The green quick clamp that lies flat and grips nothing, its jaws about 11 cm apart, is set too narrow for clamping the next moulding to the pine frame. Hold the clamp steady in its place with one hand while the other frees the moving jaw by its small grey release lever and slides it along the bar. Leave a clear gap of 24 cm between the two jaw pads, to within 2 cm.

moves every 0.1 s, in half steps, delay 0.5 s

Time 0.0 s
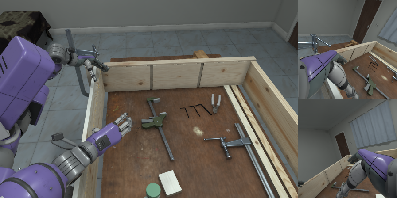C542 R466641382498550587592466522096t515488623i521606624m504606625r487607622e413599275 L440665485565568467464489407096t515512623i521394624m504394625r487393622e348685485

hold
R500498500 L500502500
R500490500e493480510 Le496498495
R500482500e490466515 L500502500e491494492
R497474501e489458517 Le488490489
R498470499e490456515 Le486490485
R500464500e490450515 Le485486483
R500462500e491450513 Le482484480
R500460500e492450512 Le482484480
R500460500e492450512 Le483484479
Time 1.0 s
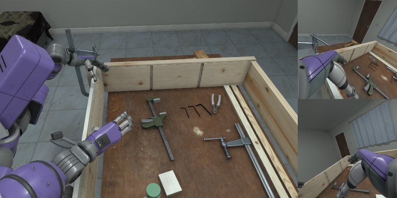C542 R466639382498550587592466522096t515488623i521606624m504606625r487607622e412595277 L440665486565568467464489407096t515512623i521394624m504394625r487393622e348685484

R500462500e494452513 Le485484480
R502468501e495460511 Le487484484
R502474501e496466509 L500500500e490486486
R500480500e496472509 L500498500e492490490
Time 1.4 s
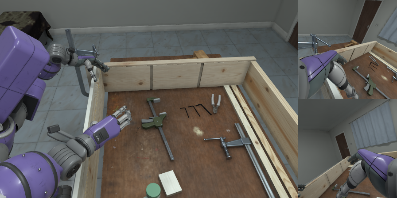C542 R466631382498550587592466522096t515488623i521606624m504606625r487607622e410585279 L440665485565568467464489407096t515512623i521394624m504394625r487393622e344682481

R501490498e497480508 Le496494495
Re498490506
hold
hold
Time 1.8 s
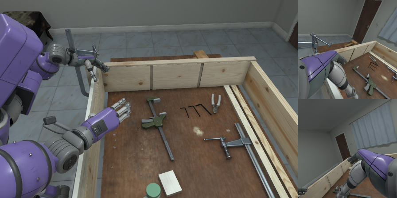C542 R466623382498550587592466522096t515488623i521606624m504606625r487607622e408576282 L440665485565568467464489407096t515512623i521394624m504394625r487393622e341678477

R497494483498502499500t500501500i500499500m500499500r500499500e486510478 L518496488504506498500
R492490463496504499500t500506501i500494501m500493500r500493500e471518454 L537492474508512496500
R487486438493508500500t500511501i500489501m500488500r500488500e449524436 L561488460512520493500
R485482422491510499500t500515501i500486501m500488500r500488500e431528431 L581486449514526490500
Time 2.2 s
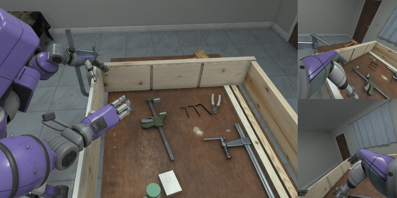C542 R466621382498550587592466522096t515488623i521606624m504606625r487607622e408571283 L440665485565568466464489407096t515512623i521394624m504394625r487393622e340677476

R484480414491510499500t500513500i500488500m500488500r500488500 L590488446517530490500
R484480414490510500500t500512500i500489500m500488500r500488500 L591486448517532490500
R484480414490510500500t500513500i500489500m500488500r500488500 L592488451517532490500
R484480414488510499500t500513500i500488500m500488500r500488500 L592490454518530488500
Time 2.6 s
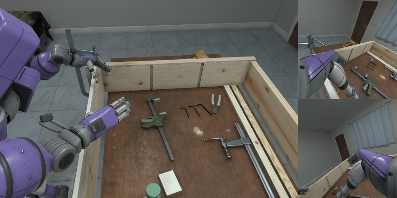C542 R466620379499551586592466521096t515490623i521603625m504604625r487604622e405573279 L444665483565568466460492409096t515512623i521394624m504394625r487393622e342676477

R485480415488510499500t500511500i500488500m500488500r500488500 L590492457518530488500
R486482418490510500500t500502500i500498500m500499500r500494500 L585492461517530490500e559402538
R487486433493508500500t501512498i500493499m500496499r500495500 L568494471514524490500e550394529
R491488450493506500500t500501500i500498500m500497500r500498500 L553496483510518492500e539424517
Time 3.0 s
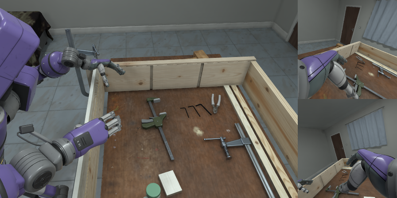C542 R463616361506556583593467516066t515507624i521587625m504588625r488588622e389581264 L462662472561568460442505419096t515512623i521394624m504394625r487393622e353668486

R494490459493506500500t500505499i500494499m500496499 L541498489509514494500e535488502
R493490461494506501500t501514497i500490498m500493499 L540498491508514496500e540538491
R490488447494506498500t500502500i500499500m500499500 L552500484509518494500
R488484429491508499500t499495501i500504501 L571500478513526492500
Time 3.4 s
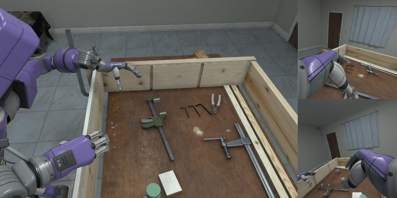C542 R460613346511561578594468512040t515519624i521574626m504575625r488575622e376595253 L478661463558569456428517433096t515512623i521394624m504394625r487393622e366653494

R488484429491510499500t499490502 L573498478514526490500
R489486442493508500500 L560500483513522492500
R492492466 L534500492509512494500
R497496483497502501500 L516500499
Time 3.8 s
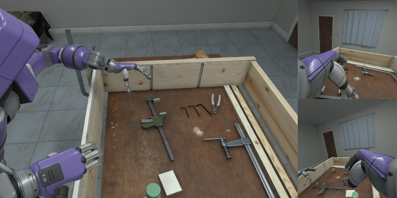C542 R458611334515565575594468508028t516527623i521568624m504571624r488572622e370602250 L490660459554570454420526446096t515512623i521394624m504394625r487393622e374647496

hold
hold
L500498500
hold
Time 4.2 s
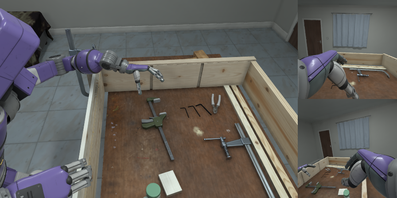C542 R456608321520568571595468504034t515523624i521571625m504572625r488572622e362608249 L503660455550572451414535463096t515512623i521394624m504394625r487393622e389656490

hold
L502500501501500498500
L511502502503500495500e503498499
L519504504507500490500e508496498
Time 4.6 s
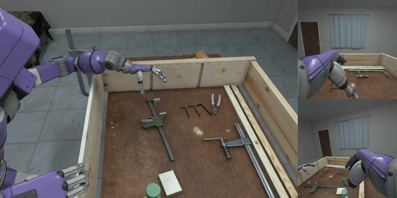C542 R455607318520569570595468504034t515522624i521572625m504572625r488572622e361609249 L505660455550572451413537466096t515512623i521394624m504394625r487393622e391657490

L528504505512500486500e514496497
L537506503517500482500e518496495
L542506499522502479500e523494494
L543508493525506474500e526492494
L543510486532510471500e527492492
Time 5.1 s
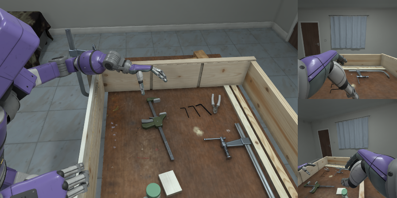C542 R455607318520569570595468504034t515522624i521572625m504572625r488572622e361609249 L506660455551572452414538466096t515512623i521394624m504394625r487393622e391657489

L540512477538516470500e530488491
L533520467542524471500e530486491
L524530458548532472500e530484491
L514540454550538476500e531480490
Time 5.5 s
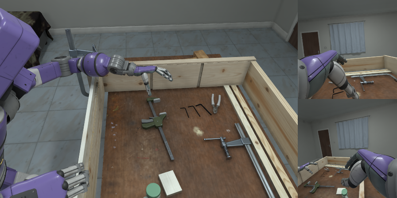C542 R455607318520569570595468504034t515522624i521572625m504572625r488572622e361609249 L513661456559570460420552472096t515512623i521394624m504394625r487393622e395656489

L502556455553542483500e530476491
L487572459554548491500e530474491
L474584470557550498500
L463590487559550506500
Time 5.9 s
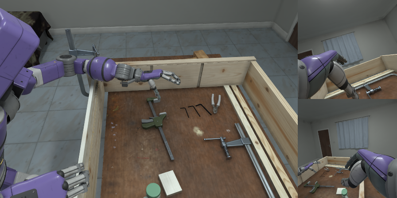C542 R455607318520569570595468504034t515522624i521572625m504572625r488572622e361609249 L522664451570565470431573498096t515512623i521394624m504394625r487393622e401653487

L454596507559548513500
L448592527554544520500
L443586544549540524500
L442574557546534524500
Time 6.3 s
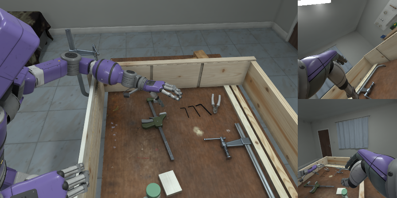C542 R455607318520569570595468504034t515522624i521572625m504572625r488572622e361609249 L523675442570566473448573545096t515512623i521394624m504394625r487393622e407649485

L447558560542526524500
L454544561535520524500
L463530550527516521500
L475520536520510514500
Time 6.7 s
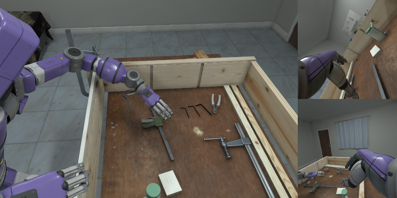C542 R455607318520569570595468504034t515522624i521572625m504572625r488572622e361609249 L513695443557580481467543584096t515512623i521394624m504394625r487393622e412642484

L485510521512504508500
hold
L499500502
hold
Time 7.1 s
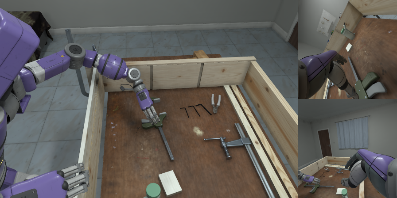C542 R455607318520569570595468504034t515522624i521572625m504572625r488572622e361609249 L501709456540591497482511598096t515512623i521394624m504394625r487393622e414638483

hold
hold
hold
R500500500502498501500e512516493
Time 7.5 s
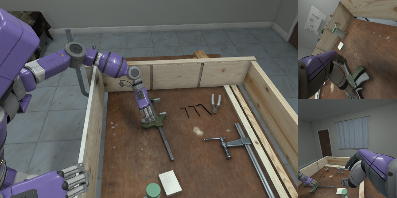C542 R455607318520569570595468504034t515522624i521572625m504572625r488572622e361609249 L497712462534594505486500599096t515512623i521394624m504394625r487393622e414636483

R500500500504496501500e526538486
R503502502506492502500e540552481
R507502507503492502500e553554483
R511502515501490503500e571556485
R514500526498488503500e584552490
R515496535493488503500e593536498
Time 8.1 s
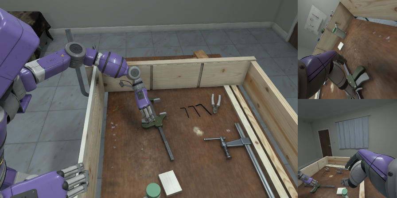C542 R455607319520568570595468505034t515522624i521572625m504572625r488572622e362610249 L497712462534594505486500599096t515512623i521394624m504394625r487393622e414636483

R518494541489490502500e600526510
R516490547486492500500e596510515 Le500498500
R514488546487494498500e582494522
R511486541485496497500e569488520
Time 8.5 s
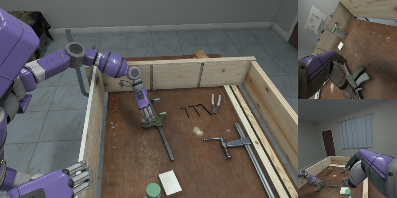C542 R456608321514567573595469510034t515522624i521572625m504572625r488572622e372621245 L497712462534594505486500599096t515512623i521394624m504394625r487393622e414636483

R509488530488500497500e550482519
R505492521492500497500
R502496508496500499500
hold
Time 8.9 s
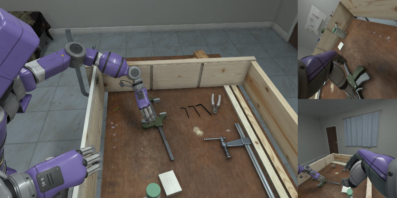C542 R460606329508573568594472519034t515522624i521572625m504572625r488572622e392626246 L497712462534594505486500599096t515512623i521394624m504394625r487393622e414636483

hold
hold
R481492504498504499500
R459484506493508495500
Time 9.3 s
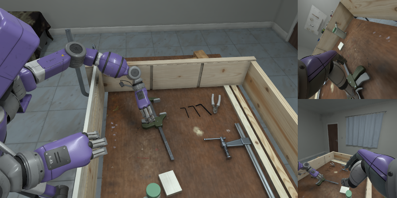C542 R461605335509578562593472522034t515522624i521572625m504572625r488572622e403623250 L497712462534594505486500599096t515512623i521394624m504394625r487393622e414636483

R438472516487514494500
R431466526482518495500
R449462540477522494500
R475462551476522493500e571414563
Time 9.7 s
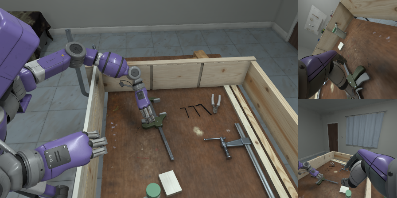C542 R461604335509578562594472522034t515522624i521572625m504572625r488572622e404623250 L497712462534594505486500599096t515512623i521394624m504394625r487393622e414636483

R510466563477522491500
R537472566478520493500
R544482557483516493500
R538490540489510495500
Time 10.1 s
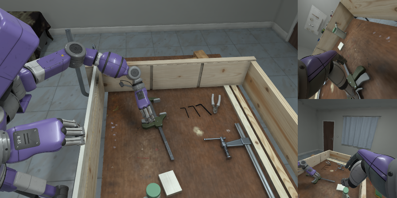C542 R449599338518583552594470514034t515522624i521572625m504572625r488572622e407618252 L497712462534594505486500599096t515512623i521394624m504394625r487393622e414636483

R521496519495506497500
R508498506
hold
hold
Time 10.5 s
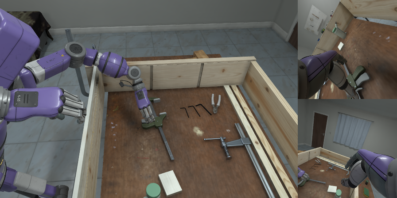C542 R453592350529589534594467505034t515522624i521572625m504572625r488572622e422601267 L497712462534594505486500599096t515512623i521394624m504394625r487393622e414636483

hold
R507504505501498503500
R519510518503498507500e507500507
R539522539507496512500e518502517
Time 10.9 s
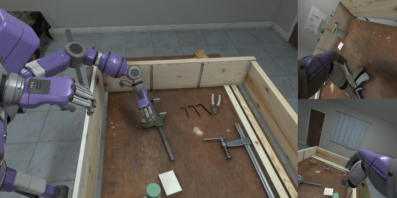C542 R457591354532590530594465503034t515522624i521572625m504572625r488572622e427596275 L497712462534594505486500599096t515512623i521394624m504394625r487393622e414636483

R559536559508494517500e529504529
R579556576509494523500e539510541
R596576590512496525500e546516553
R611602600514498526500e550522561
R620630601512502525500e554530570
R626660598509504523500e553538575
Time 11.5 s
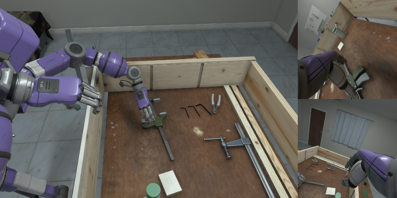C542 R460593358528590532595469503034t515522624i521572625m504572625r488572622e428596276 L497712462534594505486500599096t515512623i521394624m504394625r487393622e414636483

R626686589505506518500e550544583
R616700572502506511500e545552584
R603714558498504503500e539560585
R586706541495500497500e531564582
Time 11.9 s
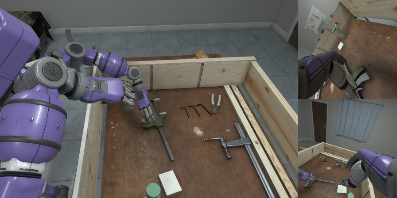C542 R479608376510591540599487505034t515522624i521572625m504572625r488572622e438599287 L497712462534594505486500599096t515512623i521394624m504394625r487393622e414636483

R571696527492496490500e522562578
R555676516492492487500e516558576
R541650511490488486500e507554568
R530624509489486485500e502550564
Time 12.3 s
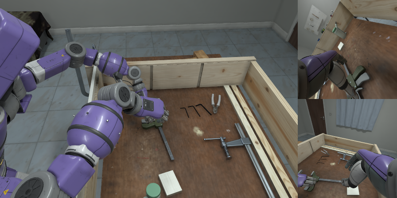C542 R504645394498591542600501502035t515522624i521572625m504572625r488572622e448608304 L497712462534594505486500599096t515512623i521394624m504394625r487393622e414636483

R520596509491484484500e499540555
R513570509495484487500e498534542
R507552507495486489500e497528532
R505530506496492492500
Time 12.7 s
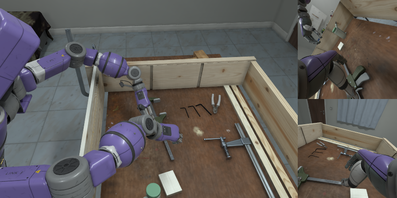C542 R519685400500593537600498505035t515522624i521572625m504572625r488572622e454621321 L497712462534594505486500599096t515512623i521394624m504394625r487393622e414636483

R502514504498496496500
hold
hold
hold
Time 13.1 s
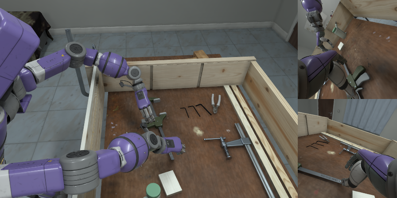C542 R524707402505595532598489517035t515522624i521572625m504572625r488572622e454630332 L497712462534594505486500599096t515512623i521394624m504394625r487393622e414636483

Lm500501500
Li498500500m500515500r500508501
Li496500500m500547485r500538496
Li495500500m501555465r502563471
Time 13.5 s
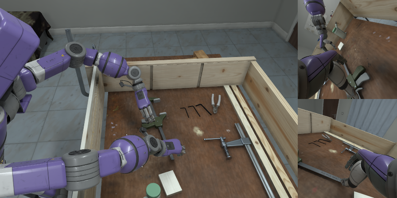C542 R525711403507595530597486521035t515522624i521572625m504572625r488572622e453632335 L497712462534594505486500599096t515512623i521394624m504394625r487393622e414636483

Lm502542453r502554450
Li498500500m502518464r503528454
Lr501505473
hold
Lr500499495
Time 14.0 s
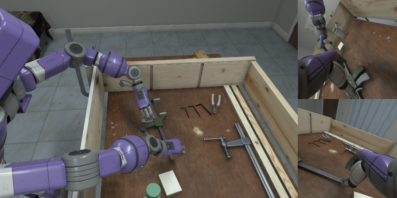C542 R525711403507595530597486521035t515522624i521572625m504572625r488572622e453632335 L497712462534594505486500599086t515512623i518395624m504427619r487419621e414636483

R501512506 L504512501t500495501i500504501
R502532511e497540512 L511532502
R502554518e492566519 L519552504500502500500t500495501i500504501
R505564521e485580526 L525562502
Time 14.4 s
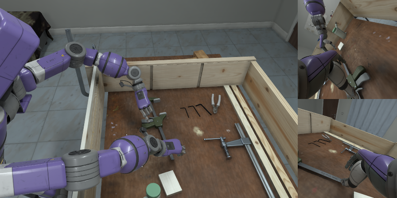C542 R525711403507595530597486521035t515522624i521572625m504572625r488572622e453632335 L497712462534594505486500599072t515512623i516395624m506456576r490461571e414636483

R504560519e481578531 L522560503
R504550515e477566530 L515548503
R503536509e480550525 L512532501
R503522507e485532519 L509520501
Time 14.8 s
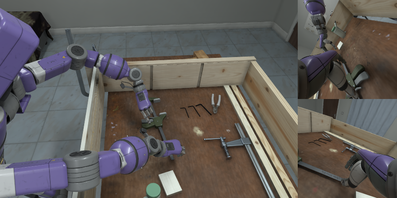C542 R525715404507595530597486521035t515522624i521572625m504572625r488572622e453635336 L499716462534594504486500599065t515508624i516398625m506457575r490460566e416638481

R502512504500500500500e490518510 L504512501
Re497508505
L500500500502500501500
L502498501
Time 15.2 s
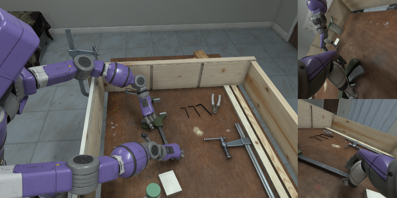C542 R526727408507595530597487521035t515522624i521572625m504572625r488572622e449651342 L503727463534594504487500599063t515506624i516399625m506457575r490460566e422648474

Rt500506500i500494500m500495500r500494500 Lt500494500i500506500
Rt500512500i500489500m500489500r500488500
Rt500512500i500488500m500489500r500489500 Li500505500
Rt500505499i500497499m500499500r500495500 Lt500495500i500505500
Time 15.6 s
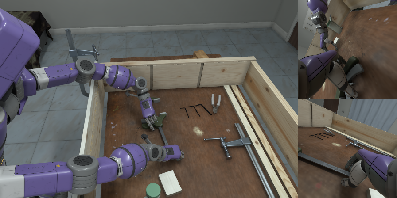C542 R526729409506595530597487521035t515522624i521572625m504572625r488572622e447655344 L504729463534594504487500599063t515506624i516399625m506457575r490460566e424650471

Rt501514495i500492497m500497498r500497500 Lt500495500i500506500
Rt502521492i499488496m500495498r500496500 Lt500495500
Rt503525490i499486495m500492497r500495498 Lt500495500i500506500
Rt503527489i499484494m500492498r501493497 Lt500495500i500506500
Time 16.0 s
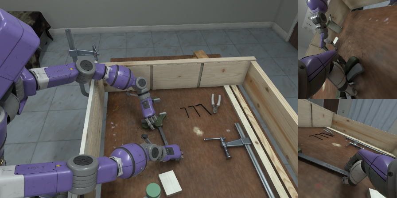C542 R526729409507595530597487521020t515529624i521564626m504564625r487564622e447655344 L504729463534594505487500599055t515501624i516405625m506457575r490460566e424650471

Rt503526489m501493497r501493497 Lt500495500i500506500
Rt503524490i500487495m501494498r501495498 Lt500495500i500505500
Rt503521492i499489496m501495498 Lt501482499i501518499m500500497r500500498
Rt502519493i499490497m500496498r501496499 Lt501470496i502530495r500500497
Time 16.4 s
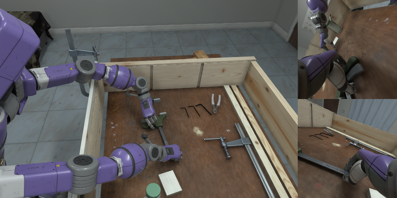C542 R526729409507595530597487521010t515535623i521560625m504561624r487561623e447655344 L504729463534594505487500599047t515496624i516411625m506457575r490460566e424650471

R500500500t502517494i499491497 Lt502466495i503534494m500500497r500500497
Rt501515495i500492498m500497499 L499500502t502468493i504535491m500500497r500500497
Rt501514495 Lt502468493i504535491m500500497r500500497
Rt501513495i499493497m500498499 Lm500500497r500500497
Rt501513496i499494498r500497499 Lt501469492m500500497r500500497
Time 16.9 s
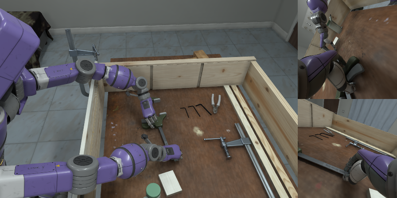C542 R526729409507595530597486522010t515535624i521559625m505561625r487560622e447655344 L504729463534594505487500599039t516490624i515416625m506457573r490460565e424650471

Rt500512496 L501500496
Rt501514495i500493498 L503500485m500500497r500499497
Rt501515495r500496499 L507500468
L513500453t501467492m500500497
